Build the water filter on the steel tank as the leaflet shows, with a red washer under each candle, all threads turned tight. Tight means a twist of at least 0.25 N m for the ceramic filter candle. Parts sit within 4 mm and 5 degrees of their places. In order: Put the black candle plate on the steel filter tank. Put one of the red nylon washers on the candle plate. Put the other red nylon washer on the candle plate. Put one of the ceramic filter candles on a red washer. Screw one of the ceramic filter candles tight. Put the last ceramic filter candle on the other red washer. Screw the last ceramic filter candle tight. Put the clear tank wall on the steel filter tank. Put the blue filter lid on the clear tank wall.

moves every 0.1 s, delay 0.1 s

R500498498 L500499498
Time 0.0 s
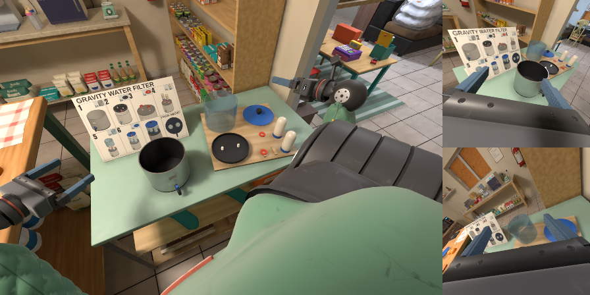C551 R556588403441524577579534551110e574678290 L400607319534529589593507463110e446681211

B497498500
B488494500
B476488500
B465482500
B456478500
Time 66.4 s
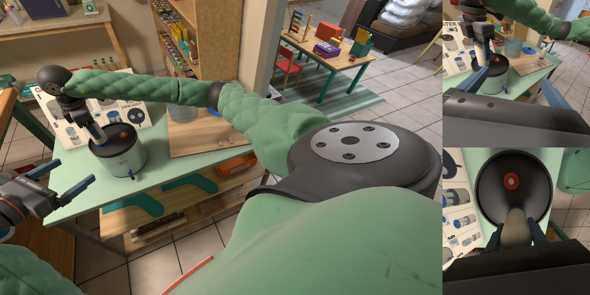C551 R383627370500600500555500417047e503600393 L401607319534529589593507463110e448681210

hold
hold
hold
hold
hold
R500497498500477500500
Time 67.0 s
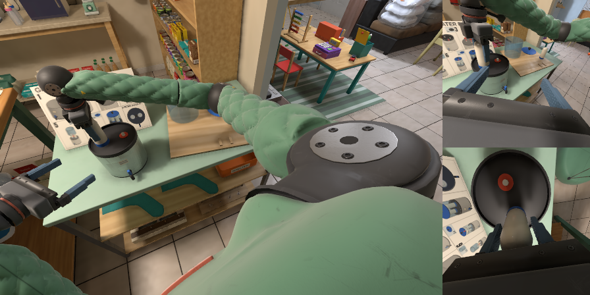C551 R383627370500600500548500412059e503602392 L401607319534529589593507463110e448681210

R500496498500453500500
R500496499500445500500
R500497499500444500500
R500498499500443500500
R500498499500445501500
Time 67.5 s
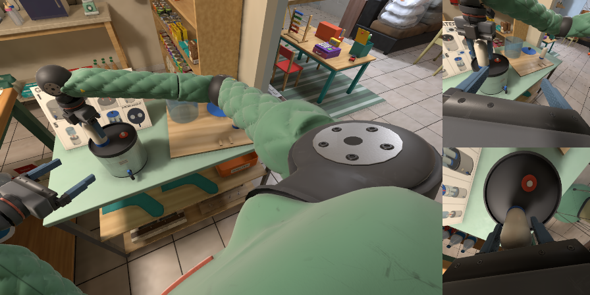C551 R383627370500600500596500471059e504595395 L401607319534529589593507463110e448681210

R501498498500445500500
R501498498500444500500
R500498499500444500500
R500499499500444500500
R500498499500444500500
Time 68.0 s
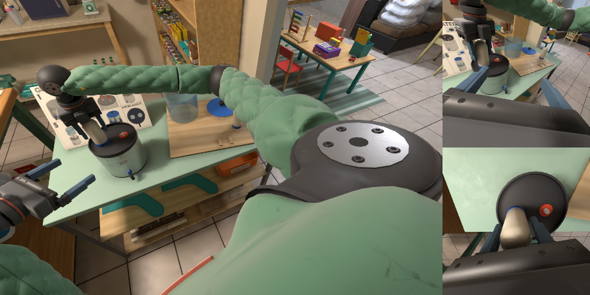C551 R383627370500600500572500569059e504587398 L401607319534529589593507463110e448681210

R500498498500446500500
R500498498500446500500
R500498499500446500500
R500499499499446500500
R500498498499447500500
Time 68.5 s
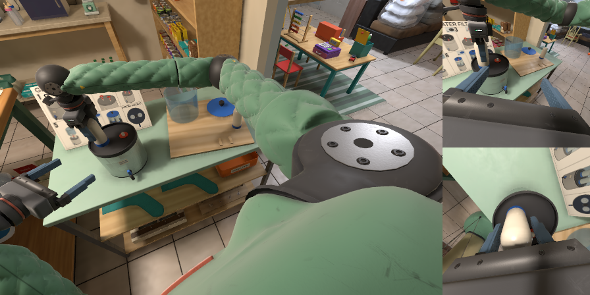C551 R383627370500600500477500597059e505580400 L401607319534529589593507463110e448681210

R500498498500448500500
R500499498500447500500
R500498498500446500500
R500498498500446500500
R500498499500446500500
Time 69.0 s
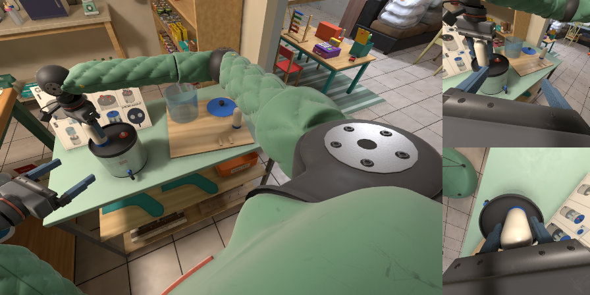C551 R383627370500600500405500532059e505575402 L401607319534529589593507463110e448681210

R500499499500457500500
R500498499500477500500
R500498498500491500460
R500498498500497500460
R500499498500500500460
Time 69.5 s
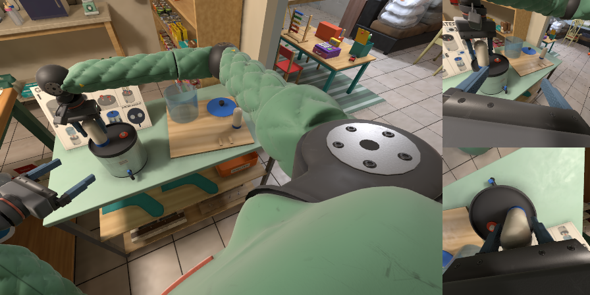C551 R383627370500600500405500470054e505572402 L401607319534529589593507463110e448681210

R500499499500500500490
R500499499500512500490
R500501499500534500490
R500501498500549500500
R500502498500553500500
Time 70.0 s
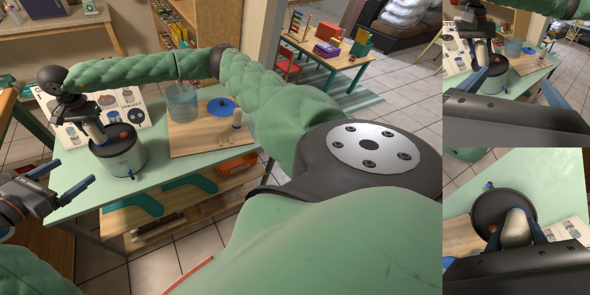C551 R383627370500600500400500493047e505573402 L401607319534529589593507463110e448681210

R500502498500554500500
R501502498500554500500
R501502498500554500500
R501502498500553500500
R500502498500553500500
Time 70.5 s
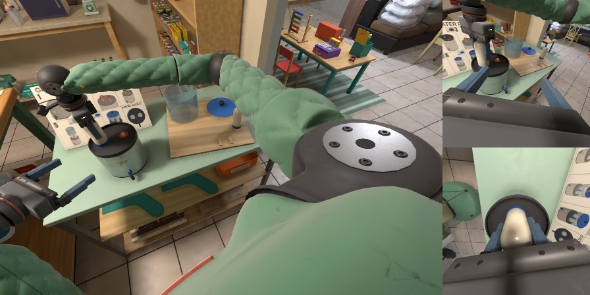C551 R383627370500600500442500581047e505578401 L401607319534529589593507463110e448681210

R500501498500553500500
R501501498500554500500
R501501498500556500500
R501501498500556500500
R501501498500556500500
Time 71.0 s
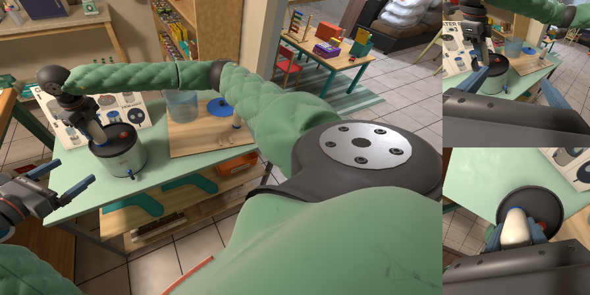C551 R383627370500600500538500592047e505584399 L401607319534529589593507463110e448681210

R501501498500557500500
R501501498500557500500
R500501498500556500500
R500501498500557500500
R500501498500556500500
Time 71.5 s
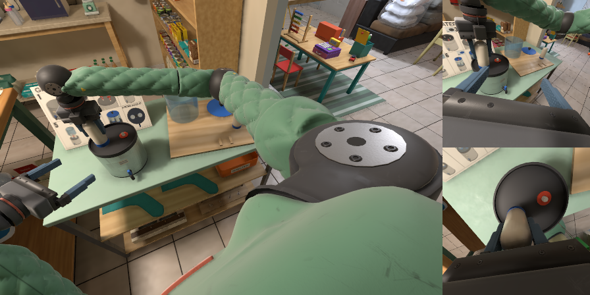C551 R383627370500600500599500512047e504592397 L401607319534529589593507463110e448681210

R500502498500554500500
R500503498500540500500e497502498
R500505498500527500500e499496501
R501506498500520500500e498501499
R501506498500517500500
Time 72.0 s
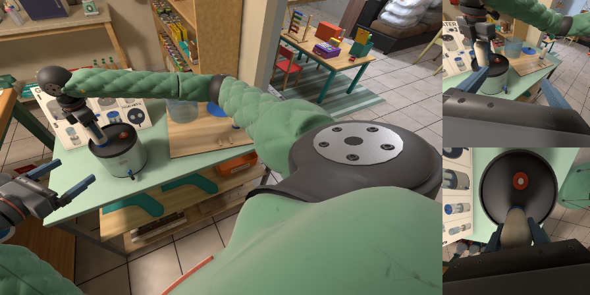C551 R382627370500600500576500435047e504595396 L401607319534529589593507463110e448681210

R500506498500515500500
R500506498500513500500
hold
hold
hold
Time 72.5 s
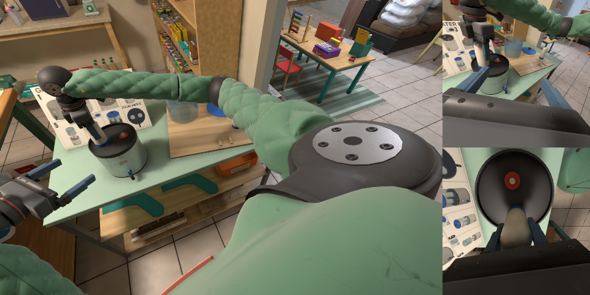C551 R382627371499600500561500420047e503596395 L401607319534529589593507463110e448681211

R501503498
R501500498500501499513
R501499498
R501499498500500500500
R501498498500500500500
R501496498
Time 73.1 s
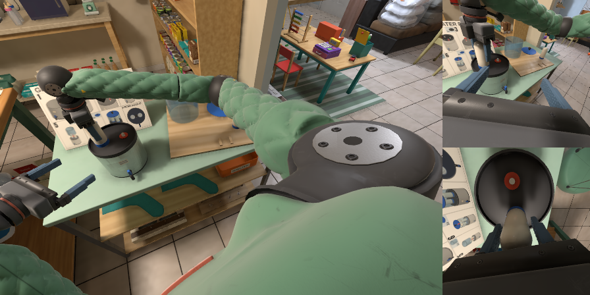C551 R383627370500600500561500420060e504596395 L401607319534529589593507463110e448681210

R500489499
R500480499
R500468499500496500500e493483504
R502459499500492500500e495464511
R510453503500487500500e505450517
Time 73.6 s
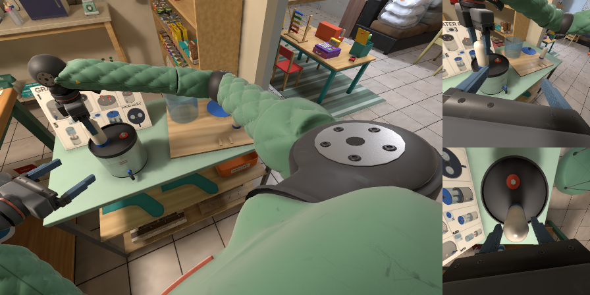C551 R383617370500600500564500423060e503592396 L401607319534529589593506463110e448681210

R521458507500483500500e516453517
R534474513500480500500
R544492518500478500500
R547506520500477500500
R546510521500477500500
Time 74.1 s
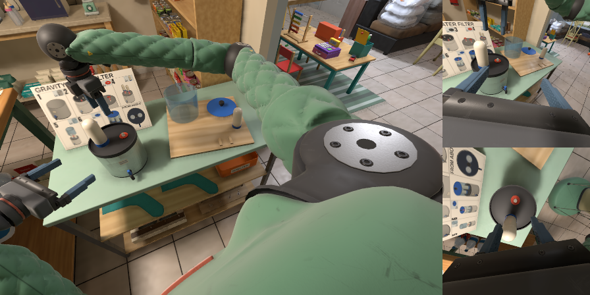C551 R399604378499600500587501450060e517573405 L401607319534529589593507463110e448681210

R546511520500477499500
R547511519500477499500
R546510518500478500500
R546510519500478500503
R546511519500478499500
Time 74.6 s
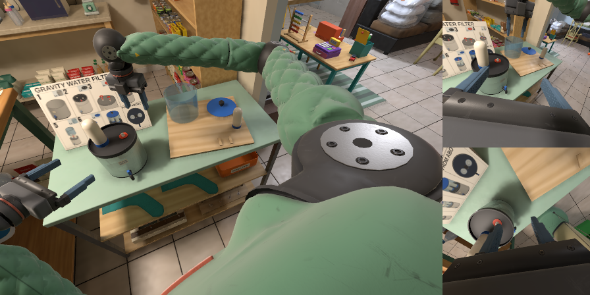C551 R425611389499600500600501492060e546573407 L401607318534529589593507463110e447681210

R546511519500477499500
R547511520500477500500e548493493
R548511520500477500500e549492491
R548510520500477500500e546490490
R548511519500477500500
